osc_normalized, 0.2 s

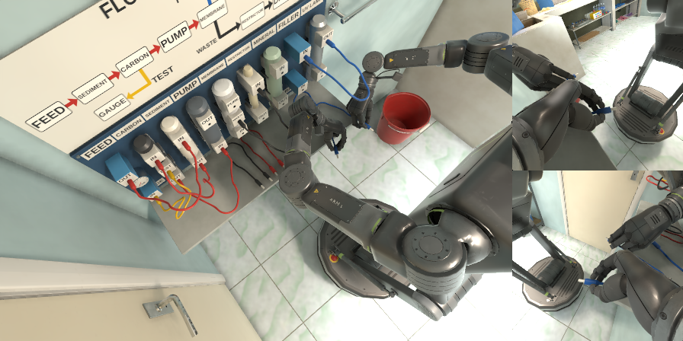R 371 -162 14, -43 -2 -90, -6 100 0, 7, tips 15 35 124, 23 57 125, 6 57 125, -11 43 56, -22 42 51. L 378 -8 15, -37 18 -91, 43 90 0, 6, tips 15 -36 124, 24 -58 125, 6 -57 125, -10 -42 57, -22 -41 51. Base. Camera 153 436 972, 35 -16 -92, -65 -75 -11

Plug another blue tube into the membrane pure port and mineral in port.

[-0.107, 0.056, 0.107, 0.031, -0.138, 0.096, 1.00, 0.000, 0.000, 0.000, 0.000, 0.000, 0.000, 0.000, 0.000, 0.000, 0.000, 0.000, 0.000, 0.000, 0.000, 0.000, -0.142, 0.078, 0.113, -0.118, -0.154, -0.122, 1.00, 0.000, 0.000, 0.000, 0.000, 0.000, 0.000, 0.000, 0.000, 0.000, 0.001, -0.006, -0.006, 0.000, 0.000, 0.000, 0.000, 0.000, 0.000]
